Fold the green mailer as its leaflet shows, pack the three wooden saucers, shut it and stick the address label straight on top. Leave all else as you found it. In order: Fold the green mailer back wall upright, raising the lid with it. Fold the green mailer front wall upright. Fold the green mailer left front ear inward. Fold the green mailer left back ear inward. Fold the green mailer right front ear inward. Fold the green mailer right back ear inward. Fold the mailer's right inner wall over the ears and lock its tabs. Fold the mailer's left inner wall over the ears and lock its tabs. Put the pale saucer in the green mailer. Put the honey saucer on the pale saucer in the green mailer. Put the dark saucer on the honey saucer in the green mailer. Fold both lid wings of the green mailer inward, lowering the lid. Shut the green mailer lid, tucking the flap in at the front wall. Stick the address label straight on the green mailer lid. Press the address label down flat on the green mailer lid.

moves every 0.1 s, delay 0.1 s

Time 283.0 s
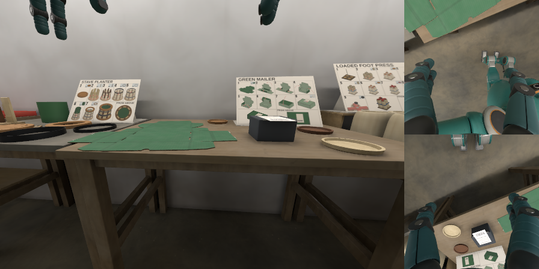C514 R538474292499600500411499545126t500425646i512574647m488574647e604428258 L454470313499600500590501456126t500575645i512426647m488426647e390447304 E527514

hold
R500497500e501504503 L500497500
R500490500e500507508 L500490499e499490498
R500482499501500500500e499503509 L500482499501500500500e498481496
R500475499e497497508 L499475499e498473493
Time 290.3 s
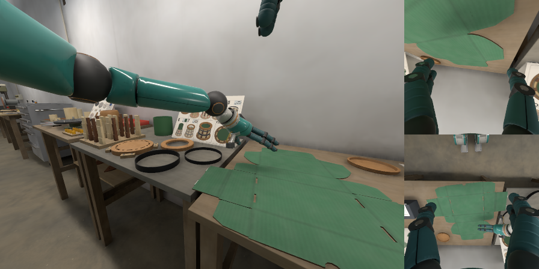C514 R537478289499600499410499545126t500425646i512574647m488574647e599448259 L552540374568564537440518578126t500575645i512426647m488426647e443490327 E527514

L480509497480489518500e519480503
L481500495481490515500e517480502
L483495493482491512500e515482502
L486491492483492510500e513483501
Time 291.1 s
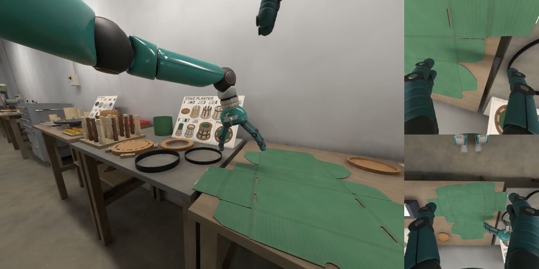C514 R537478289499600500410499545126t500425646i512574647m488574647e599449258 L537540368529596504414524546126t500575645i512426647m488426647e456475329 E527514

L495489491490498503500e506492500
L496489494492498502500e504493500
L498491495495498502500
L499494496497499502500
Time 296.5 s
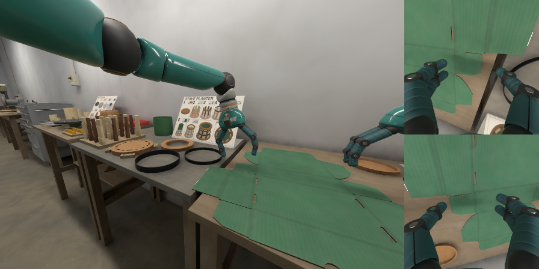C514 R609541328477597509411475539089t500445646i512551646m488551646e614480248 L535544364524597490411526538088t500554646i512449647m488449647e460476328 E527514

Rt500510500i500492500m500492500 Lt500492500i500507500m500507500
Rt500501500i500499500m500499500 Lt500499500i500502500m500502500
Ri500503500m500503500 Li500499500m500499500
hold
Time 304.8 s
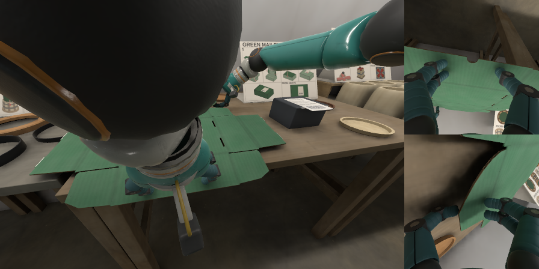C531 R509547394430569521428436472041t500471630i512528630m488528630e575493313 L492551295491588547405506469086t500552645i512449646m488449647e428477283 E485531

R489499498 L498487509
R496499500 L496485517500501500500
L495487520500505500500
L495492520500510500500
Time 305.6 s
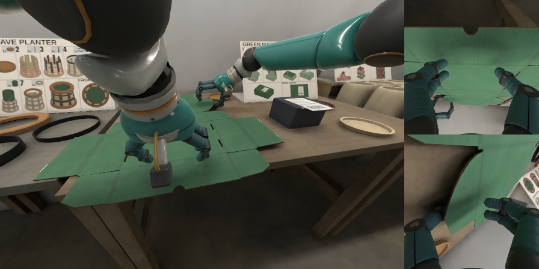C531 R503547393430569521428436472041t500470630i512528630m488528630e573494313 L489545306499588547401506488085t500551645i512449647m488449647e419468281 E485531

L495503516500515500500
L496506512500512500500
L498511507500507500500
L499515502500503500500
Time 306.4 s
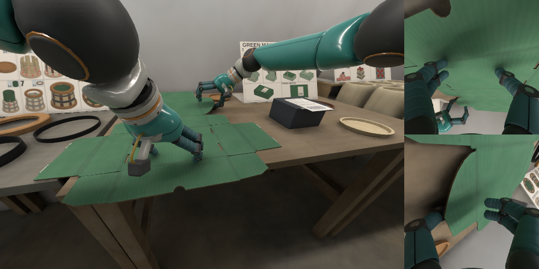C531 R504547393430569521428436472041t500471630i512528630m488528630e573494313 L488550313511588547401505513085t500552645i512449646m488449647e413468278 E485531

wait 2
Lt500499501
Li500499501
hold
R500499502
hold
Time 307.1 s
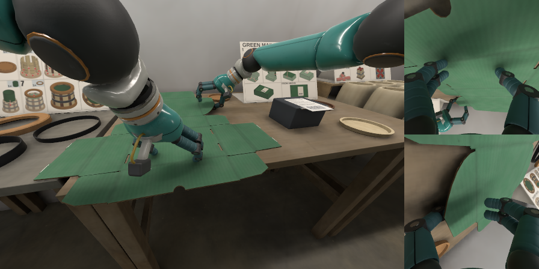C531 R503547393430569521429436472041t500471630i512528630m488528630e573494313 L488550313511588547401505513085t500552646i512450646m488449647e413468278 E485531

hold
hold
R496499497504502506500 L499509499i500499502
R492498492507504512500e529518488 L499509497499499500500
R491498485507504515500e533522484
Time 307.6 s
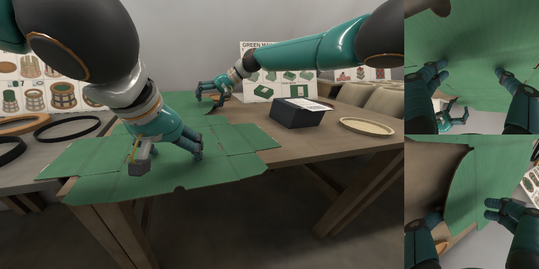C531 R503547393430568522429436471041t500471630i512528630m488528630e575495312 L488550313511588547401505513085t500552646i512450646m488449647e413468278 E485531

R491495480505504515500
R491495475501502513500t500501499 Lt500499500
R490493473498498511500
R493492476498491509500 L499510498i500498500
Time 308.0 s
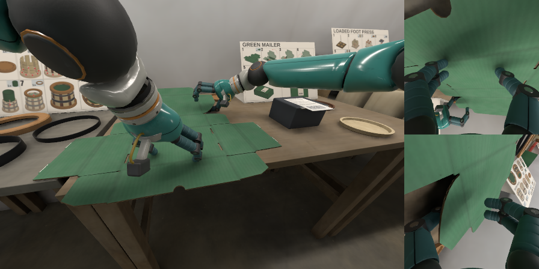C531 R499544385418548531443423470041t500470629i512528630m488528630e588504305 L488549313511587547401506513085t500552646i512450647m488449647e413468278 E485531

R497488480499485508500
R501481480500483507500
R504477478501483506500i500501500m500501500 Li500498500
R506480478503483504500
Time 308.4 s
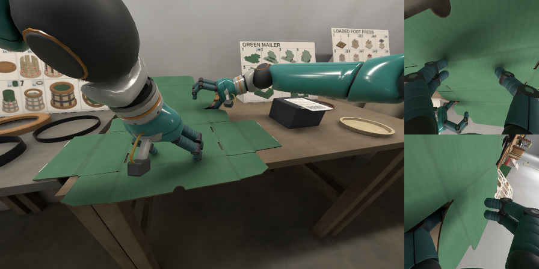C531 R497539375409538515459417463043t500469630i512528630m488528630e589508303 L487549313510587547401504513085t500552645i512449647m488449647e414467278 E485531

R505487479506483503500t500501499i500503500m500503500 Li500498500
R503493482508484503500
R501498483509484503500t500499500i500504501m500504501
R501501484510485504500t500499502i500503502m500503502
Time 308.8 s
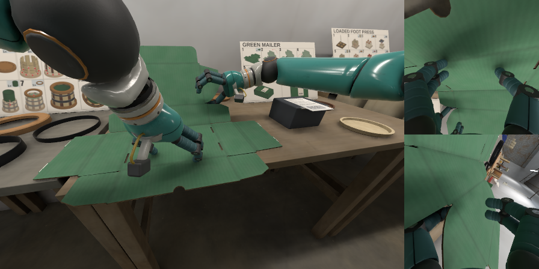C531 R499533367406533497472418450044t500468629i512530630m488530630e589507303 L488549313510588547401504513085t500552645i512449647m488449647e413468278 E485531

R503502485511486505500t500498504i500504504m500504504
R505502485511487505500t500499503
R507500485511487504500t500500503i500503504m500503504
R509500484511487504500t500500502e502498501
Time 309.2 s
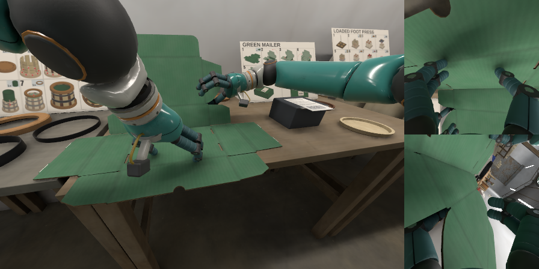C531 R500532360406528482490426433053t500464632i512534633m488534633e587508303 L488549313511588547401506513085t500552645i512449646m488449647e413468278 E485531

R511499484511486504500t500499503i500503504m500503504 Lt500500501
R512498485511486504500t500500503i500503504m500503504
R511494485511487504500t500502501i500503504m500503504
R510488486512488503500t500503502i500504505m500504505
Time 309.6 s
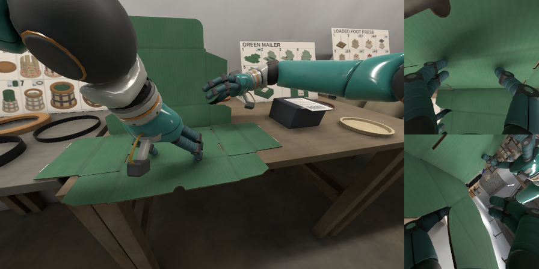C531 R504531353409526468510439422060t500460636i512537637m488537637e587507303 L488549313511588547401506513085t500551646i512449646m488449647e413468278 E485531

R510482486513488502500t500505500i500502503m500502503
R510482485513489500500t500504505i500504506m500504506
R509487484512491498500t500506502i500501503m500502503 Lt500501500
R508492483513493496500t500500505i500505504m500505504
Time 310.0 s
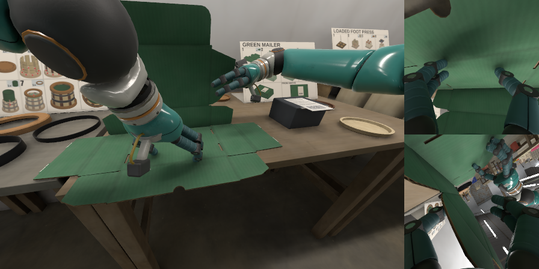C531 R509524346415531457528457414066t500460639i512542643m488542643e591505303 L488549313511588547401505513085t500551646i512449646m488449647e413468278 E485531

R506496483513495494500t500502503i500501502m500501502e522491495
R505498484510496492500t500495504i500506501m500506501 L499509498500499499500
R504499485507496489500t500499502i500501500m500501500 L498510498503499499500
R502498488503496486500t500491502i500507500m500507500 L498510497509499498500
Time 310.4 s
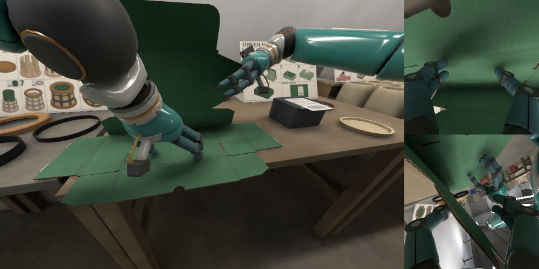C531 R513522338422545457532470410072t500458645i512546647m488546647e599501302 L488549313511587548401506513085t500552646i512450646m488449647e413468278 E485531

R500499489499495484500t500496501i500502500m500502500 L497510496514499496500
R500499490497495482500t500488501i500508500m500508500 L497510497517499496500t500501500
R500501489497495483500t500493500i500503500m500503500 L498510497517499496500
R504509486500491491500t500488500i500508500m500507500 L498510498517499495500i500499501e496531491
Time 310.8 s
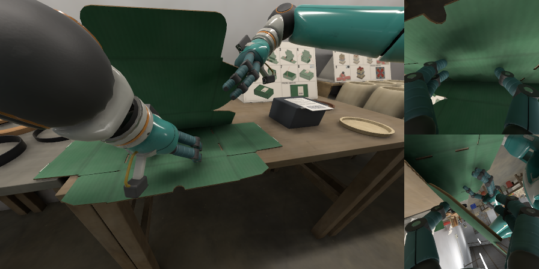C531 R513521333435560453532466412084t500450646i512550647m488551647e599495305 L487549312514578561401507514085t500551646i512449647m488449647e410476276 E485531

R508517483501487499500t500492499i500505500 L498509498516499496500e497527491
R507514488501490501500t500493499 L495500496510499497500t500502500i500500501e494514492
R503506495 L491492492e490500493
R502505496500497500500t500499499 L483489478502499499500i500501500e483498489
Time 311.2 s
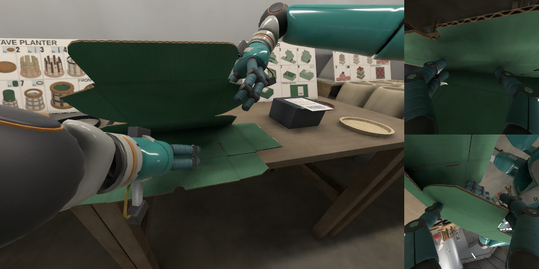C531 R516526327449567446541463416104t500437646i512558647m488557647e598495305 L486549311518559579402509516086t500551646i512447647m488449647e408485272 E485531

R503506494500496500500t500501499 L477493463504500499500t500500499i500502499e478505482
R503509492500495499500 L474498456504500499500t500499500e475511478
R502511493501495498500t500503500 L475498458504500499500e477511477
R500512495501496497500t500503501 L485499474
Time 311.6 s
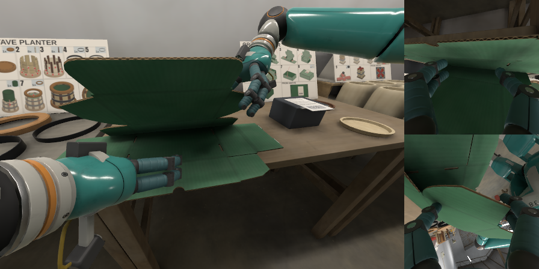C531 R517527325451567444544464418105t500436645i512558647m488558647e598496305 L479546300519555581402510516086t500552645i512449647m488449647e399486265 E485531

R498513495501497496500t500504501 L495500492
R498513496501498497500t500504501
R498512496500498497500t500504501 L500501501
R499511497
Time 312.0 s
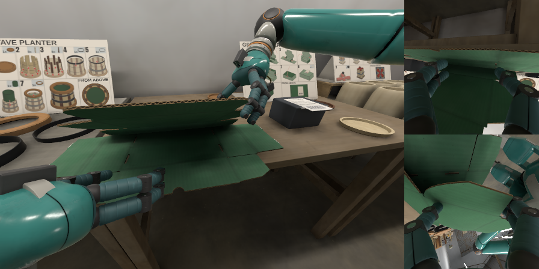C531 R517531323456571445548467419103t500439645i512558647m488560647e598496305 L474545291519553583402510516085t500551646i512450646m488449647e395488261 E485531

Rt500503501
R499509497t500503501m500497500
Rm500496500
Rm500495500
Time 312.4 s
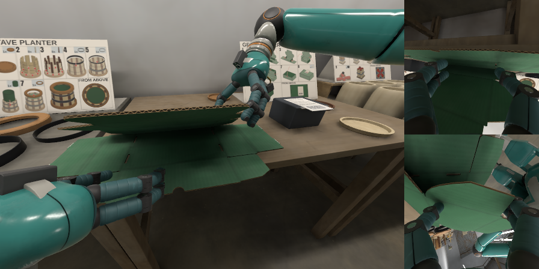C531 R517531323456572446548468418103t500440645i512558647m488561646e598496305 L474546291519553583402510516085t500551646i512450646m488449647e395488261 E485531

Rm500494501
Rt500502502
Rm500493501 L499501501
hold
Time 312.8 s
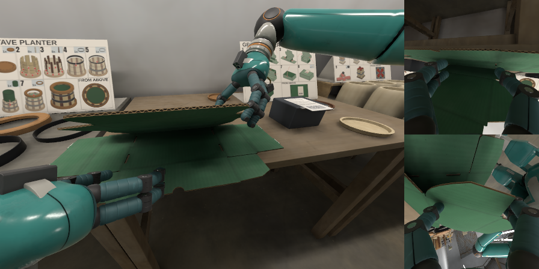C531 R517532323457572446548468418103t500440645i512558647m488561646e598496305 L474545291519553583402510516085t500551646i512450646m488449647e395488261 E485531

Rm500492501
Rt500502501 L500500501
hold
Rm500491502
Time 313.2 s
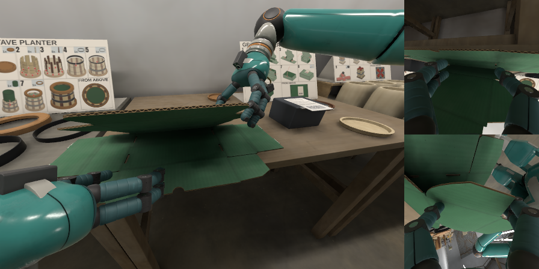C531 R517532323457572446548468418102t500441646i512558647m488561646e598496305 L474546291519553583402510516085t500551646i512450646m488449647e395488261 E485531

hold
hold
Rm500490502
Rm500490501
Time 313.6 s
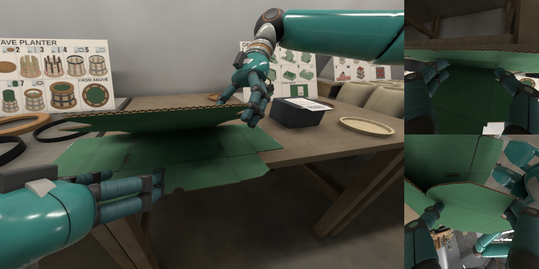C531 R517532323457572446548467418102t500440646i512558647m488560646e598496305 L474545291519553583402510516085t500551646i512450646m488449647e395488261 E485531

Rt500502500
Rm500489501
hold
hold
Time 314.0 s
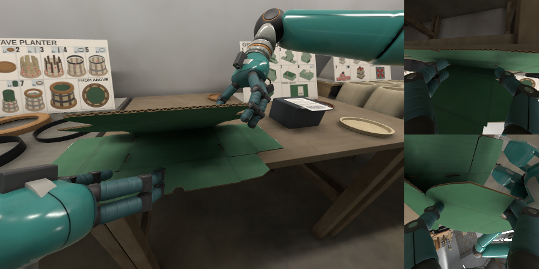C531 R518532323457572446548467419102t500440645i512558647m488560646e598496305 L474545291519553583402510516085t500551646i512450646m488449647e395488261 E485531

Rm500489501
Rt500503501
hold
Rm500489501
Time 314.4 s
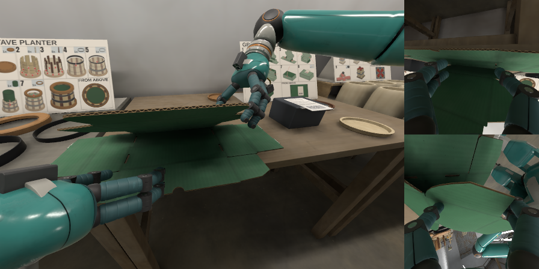C531 R518532323457572446548467419102t500440645i512558647m488559646e598496305 L474545291519553583402510516085t500551646i512450646m488449647e395488261 E485531

hold
hold
Rm500488501
hold
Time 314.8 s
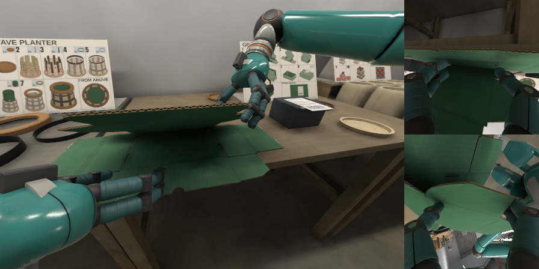C531 R518532322457572445548467419102t500440645i512558647m488559646e598496305 L474545291519553583402510516085t500551646i512450646m488449647e395488261 E485531

hold
hold
Rt500504501m500488502
hold
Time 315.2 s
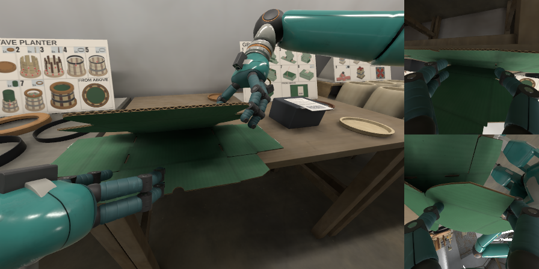C531 R518532322457572445548467419102t500440645i512558647m488559646e598496305 L474545291519553583402510516085t500551646i512450646m488449647e395488261 E485531

hold
hold
hold
hold
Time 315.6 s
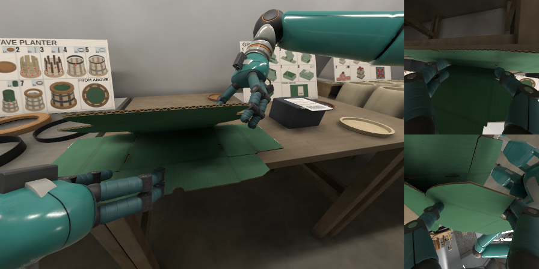C531 R518532322457572445548467419102t500440645i512558647m488559646e598496305 L474545291519553583402510516085t500551646i512450646m488449647e395488261 E485531

hold
hold
hold
hold
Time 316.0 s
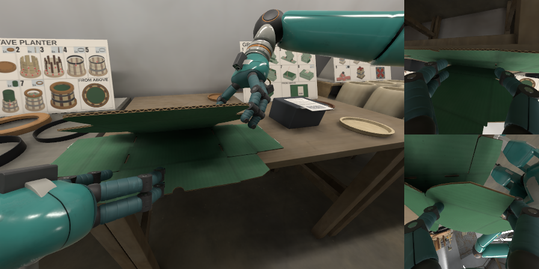C531 R518532322457572445548467419102t500440645i512558647m488559646e598496305 L474545291519553583402510516085t500551646i512450646m488449647e395488261 E485531

Rm500487502
Rt500505502
hold
Rm500486501
hold
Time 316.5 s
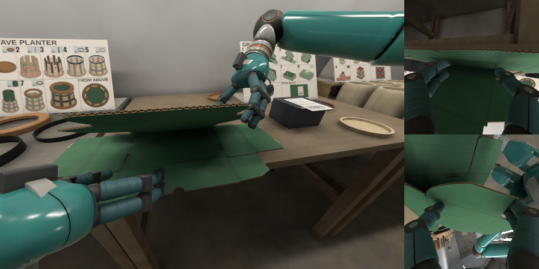C531 R518532322457572445548467419102t500440646i512558647m488559647e598496305 L474545291519553583402510516085t500551646i512450646m488449647e395488261 E485531

Rt500504501
hold
Rt500505500
hold
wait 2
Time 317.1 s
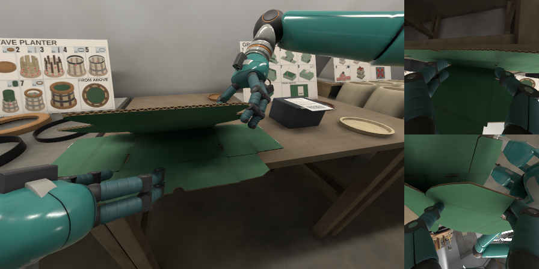C531 R518532322457572445548466419102t500440645i512558647m488559646e598496305 L474545291519553583402510516085t500551646i512450646m488449647e395488261 E485531

hold
Rm500486501
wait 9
Rm500487502
hold
L507502497502502500500
